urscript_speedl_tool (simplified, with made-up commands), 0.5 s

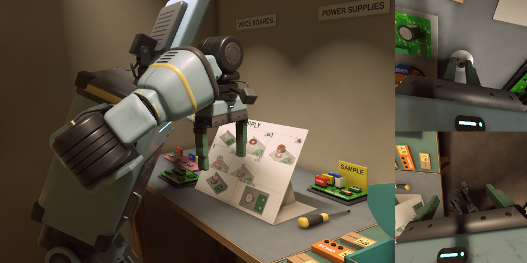R 42 220 805, 0 100 0, -68 0 -73, 110. L 109 496 1658, 0 100 -1, -87 -1 -50, 22. Base. Camera 518, -1 20 98, 100 5 0

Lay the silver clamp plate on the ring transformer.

right: speedl(in_tool([0.000, 0.000, 0.000, 0.00, 0.00, 0.00]), a=5)
right: rq_move(0)
left: speedl(in_tool([0.000, 0.000, -0.046, 0.00, 0.00, 0.02]), a=5)
left: rq_move(233)
set_base([0.000, 0.000, 0.000])
